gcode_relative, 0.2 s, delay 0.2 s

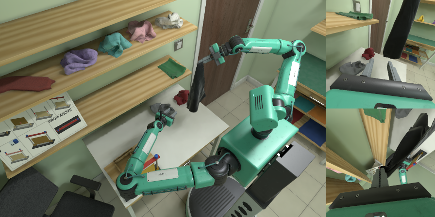R 542 -96 636, 49 70 -52, -65 -9 -75, 2. L 551 102 327, 31 -90 -31, -95 -33 -1, 40. Base. Camera -85 673 1405, 50 -39 -77, -63 -78 -1

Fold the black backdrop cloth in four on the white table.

T1 G91 G1 X0.8 Y-8.2 Z9.0 A-3.7 B2.1 C-6.5 S0.3
